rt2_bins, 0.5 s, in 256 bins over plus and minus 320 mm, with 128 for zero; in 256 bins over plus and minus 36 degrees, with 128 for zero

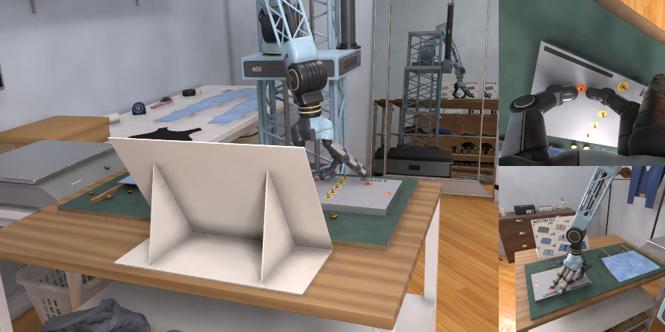R 587 294 34, -1 6 -100, -36 93 6, 12, tips 0 -19 158, 30 122 160, 0 16 160, -30 124 158. Base. Camera 1952 777 520, -86 -43 -29, -43 90 -7

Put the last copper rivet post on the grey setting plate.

0 129 125 137 128 128 126 234 128 128 128 128 129 127 128 128 128 128 128 128 128 128 128
